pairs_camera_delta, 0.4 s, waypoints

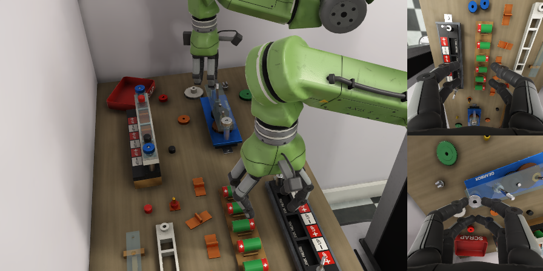R 7 -145 1065, 3 75 66, -14 66 -74, 20, tips 19 -18 146, 18 18 146, -18 6 142, -18 -6 142. L 108 108 681, 4 75 66, -98 15 -11, 56, tips 18 36 147, 18 -36 147, -18 -36 147, -18 36 147. Base. Camera 683, -3 -75 -66

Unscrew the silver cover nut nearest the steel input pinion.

R: position x=+8 y=-9 z=+9 rotation rx=+1.4 ry=+34.9 rz=+30.4 grip=+7 thumb thumb_x=+0 thumb_y=-4 thumb_z=+0 index index_x=+0 index_y=+4 index_z=+0 middle middle_x=+0 middle_y=+4 middle_z=+0 ring ring_x=+0 ring_y=-4 ring_z=+0 | L: grip=+1 thumb thumb_x=+0 thumb_y=+1 thumb_z=+0 index index_x=+0 index_y=-1 index_z=+0 middle middle_x=+0 middle_y=-1 middle_z=+0 ring ring_x=+0 ring_y=+1 ring_z=+0 | base forward=+0 left=+0 turn_left=+0.0
